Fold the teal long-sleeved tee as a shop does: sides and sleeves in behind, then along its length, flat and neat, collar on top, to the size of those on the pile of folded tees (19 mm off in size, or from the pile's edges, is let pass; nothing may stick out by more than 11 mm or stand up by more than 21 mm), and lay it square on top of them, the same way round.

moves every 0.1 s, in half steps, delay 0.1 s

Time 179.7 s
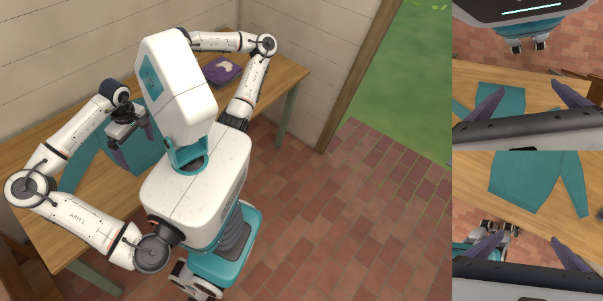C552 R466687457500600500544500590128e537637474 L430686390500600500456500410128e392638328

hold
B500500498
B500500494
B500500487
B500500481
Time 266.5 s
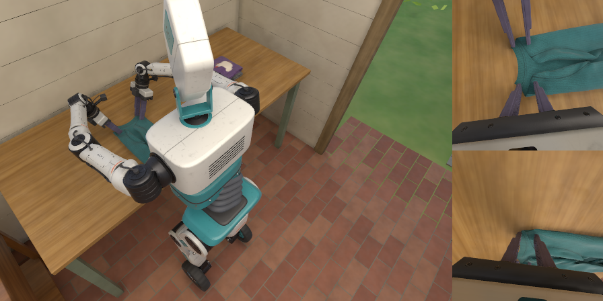C552 R391760504477592470572495431034e477687502 L369760481529593524572495431033e382688398

R500506500
L500506500
hold
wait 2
R502506500500500498494 L502506498500500500495
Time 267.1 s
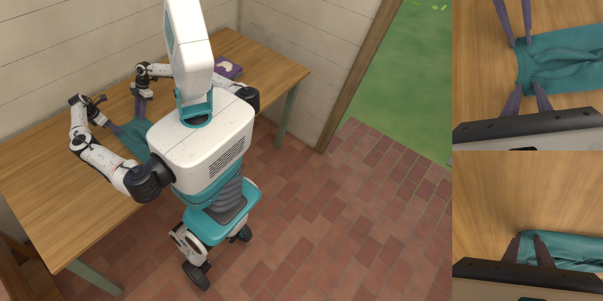C552 R391760504477592469572495431034e477687502 L369760481529593524572495431033e382688398

R504506497500500498490 L503506495500500500490
R503504495 L503506495
R505504495502500500490 L505506495498500500490
R504506497502500500490 L505506495498500500490
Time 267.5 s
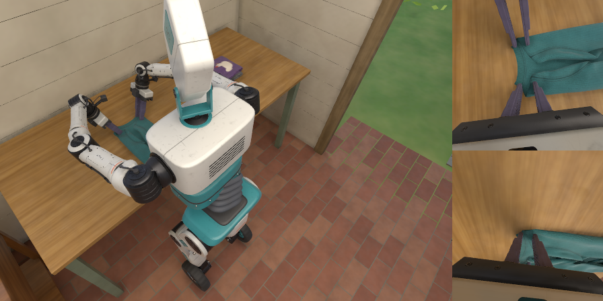C552 R392760503478593469572494431024e478687502 L370760480530592524572495431023e381689396

R504506497500500500490 L503506495500500500490
R504506497500500500495 L503506495
R504506497500500500493 L503506495500500500495
R506506497 L503506495
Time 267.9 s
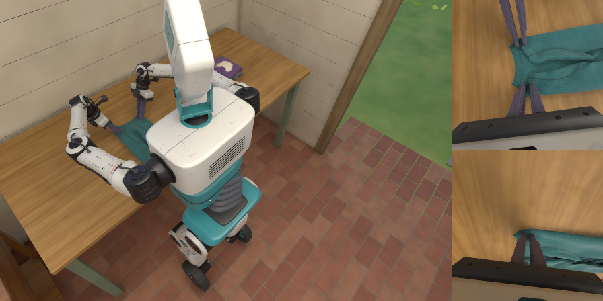C552 R393760503477593470572495431005e479687504 L371760479529592524572495431006e380689394

R506506497 L503508495498500500495
R505506495 L503508495
R505506495500500498495 L503506495
L503506495
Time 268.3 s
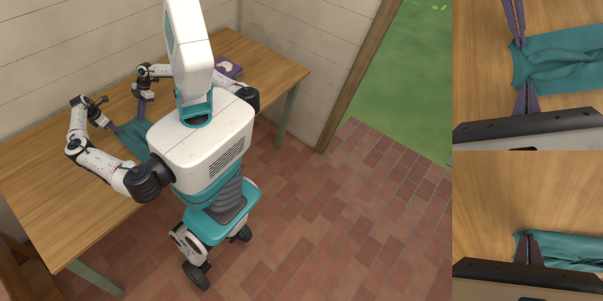C552 R393760502477593470572495431002e481687505 L372760479529593524572495431002e379689393

hold
hold
hold
R502500500500500500512 L500502498500500500512
R502494500500500500524 L500496498500500500524
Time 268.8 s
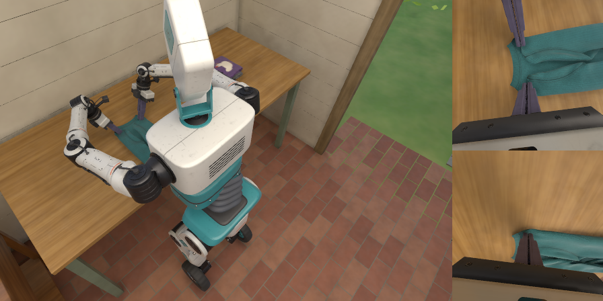C552 R394760502477593470572495431002e481687505 L372760478529593524572495431002e379689392

R498492502502500498500 L496490501496500503500
R495490505505500493534 L495488505493500505534
R493490509509498491500 L491490506491502508500
R496490513513498490500 L486492502487502510500
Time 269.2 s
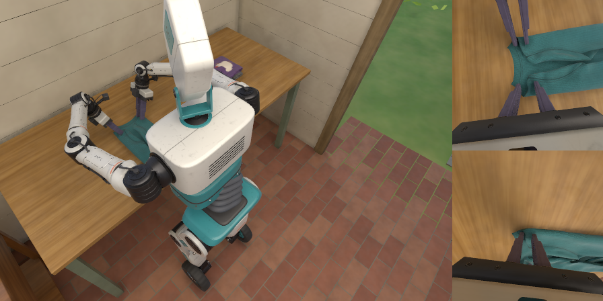C552 R393758503481595473572494431036e478685503 L371758479526595520572495431036e381687396

R500494514514500488500 L486494498486500512500
R504500512514500488500 L491498495488500514500
R503504506511498490500 L493504495490502512500
R500506500507500493500 L498506500493502507500
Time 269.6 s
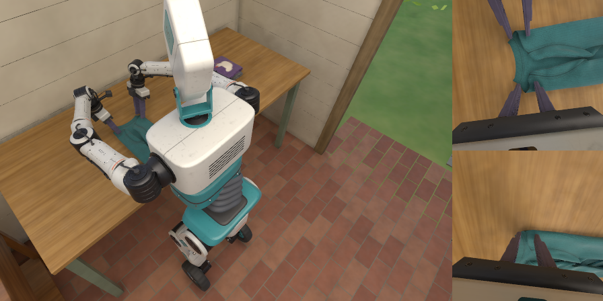C552 R393757505490598482572495431036e472682499 L368757478517598511572495431036e384684402

hold
R500502500502500500500 L500502500
hold
hold
